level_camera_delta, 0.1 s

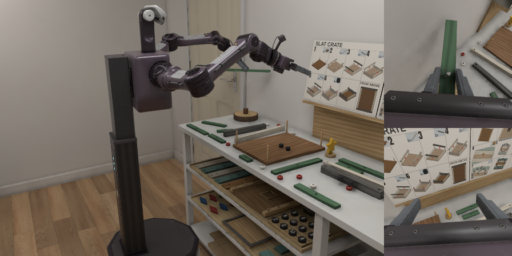R 456 246 1521, 90 42 14, 15 0 -99, 110. L 327 338 2246, 64 71 -29, -41 0 -91, 29. Base. Camera 668, -1 30 95, 100 4 0

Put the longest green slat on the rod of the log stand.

R500500500500500500500 L499533500500500500471 B500500500
